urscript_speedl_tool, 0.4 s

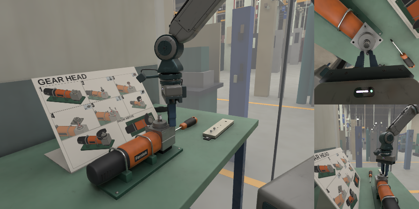R 35 207 570, 0 100 1, -9 -1 100, 15. Base. Camera 313, -1 25 97, 100 6 0

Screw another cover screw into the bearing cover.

speedl(in_tool([0.001, 0.075, -0.005, 0.00, 0.00, 0.00]), a=5)
rq_move(228)
set_base([-0.002, 0.000, 0.014])
